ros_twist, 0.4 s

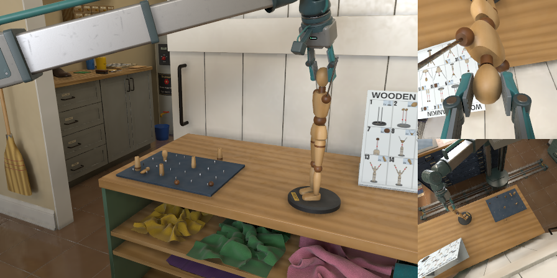R 707 -705 350, 41 -8 -91, 20 98 0, 31. Base. Camera -230 -880 474, 84 45 -30, 46 -89 -2

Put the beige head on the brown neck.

twist: {linear: {x: 0.000, y: 0.000, z: -0.002}, angular: {x: 0.00, y: 0.00, z: 0.00}}
gripper: {position: 0.043}
cmd_vel: {linear: {x: 0.000, y: 0.000}, angular: {z: 0.000}}
